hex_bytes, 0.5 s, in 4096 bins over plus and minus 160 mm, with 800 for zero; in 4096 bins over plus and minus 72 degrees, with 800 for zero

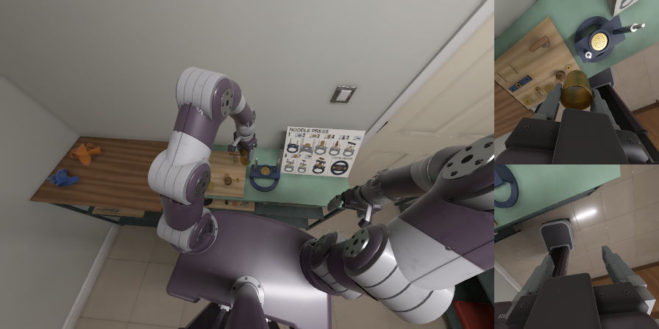R 357 600 171, 0 100 0, 97 0 -23, 94. L -8 630 445, 0 100 -1, 69 0 -72, 55. Camera 932, 0 85 52, 100 0 0

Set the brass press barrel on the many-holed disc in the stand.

7FE806801800800800000B5FA7C69980A80086880C
